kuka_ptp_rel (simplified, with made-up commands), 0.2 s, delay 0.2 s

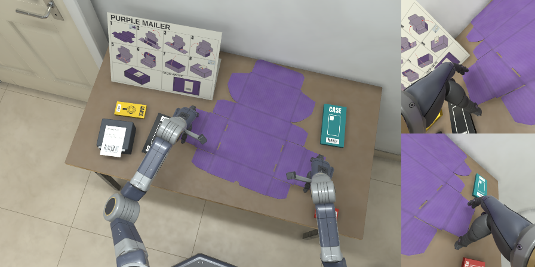R joints 32 53 -57 78 29 -78 28, 620 -196 846, -5 0 -100, 100 -4 -5, 96, tips 15 -12 123, 24 105 124, 6 106 125, -10 40 66, -21 39 60. L joints 37 57 -51 67 37 -72 9, 647 279 846, -5 0 -100, -100 4 5, 96, tips 15 12 123, 24 -105 124, 6 -106 125, -10 -40 66, -21 -39 60. Torso joints 521. Base. Camera 191 60 2279, 30 11 -95, 33 -94 -1

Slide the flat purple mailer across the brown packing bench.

R: PTP_REL {A1 -3.89, A2 2.79, A3 0.98, A4 -7.69, A5 1.11, A6 3.02, A7 -1.06}
L: PTP_REL {A1 -4.36, A2 2.72, A3 0.62, A4 -7.54, A5 0.95, A6 2.97, A7 -0.93}
